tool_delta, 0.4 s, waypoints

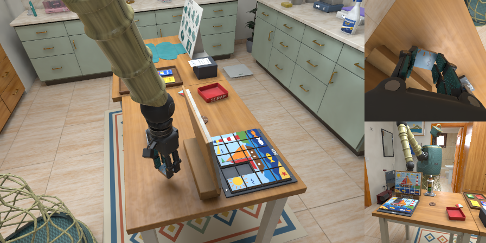R -81 577 489, 1 100 0, -71 0 71, 45. Base. Camera 653, -4 63 77, 100 6 0

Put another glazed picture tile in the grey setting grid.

R485488356500500492485 B500500500
